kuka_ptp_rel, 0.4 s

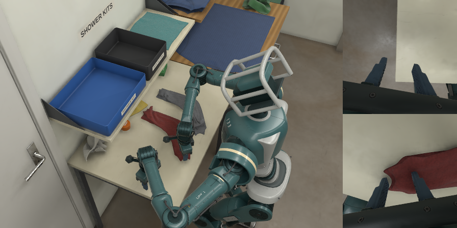R joints 86 3 -104 106 -98 81 64, 317 52 799, 3 -5 -100, 64 -76 6, 48. L joints 102 74 -102 123 -87 88 -142, 366 310 897, -1 0 -100, -18 -98 1, 52. Torso joints 322. Base. Camera -55 982 2255, 28 -59 -76, -91 -41 -1

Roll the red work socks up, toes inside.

R: PTP_REL {A1 -0.40, A2 -0.06, A3 -0.39, A4 -0.23, A5 -0.46, A6 -0.31, A7 -0.03}
